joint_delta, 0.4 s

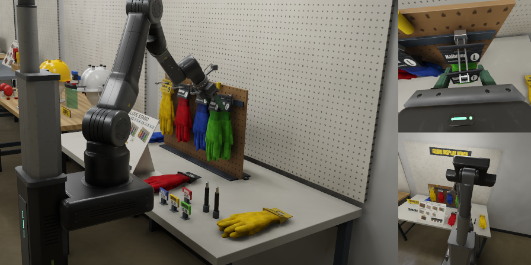R joints -30 38 89 -50 28 71, 666 209 335, 63 -4 -77, -3 -100 4, 63. Torso joints 535. Base. Camera -533 -1320 718, 57 78 -25, 81 -58 4

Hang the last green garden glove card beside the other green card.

R505513475520505474498 B500500500
